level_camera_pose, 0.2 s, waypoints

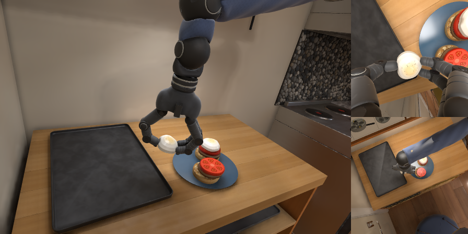R 23 309 478, -8 99 6, 99 9 -5, 46, tips 0 -37 159, 15 31 161, -15 31 160. Base. Camera 1282, 6 41 91, 99 -14 0
R506577369492599506599509495046t500500500i500500500m500500500 B500500500

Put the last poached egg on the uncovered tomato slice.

R516578369500600501600500494043t500502499i500497498m500499500
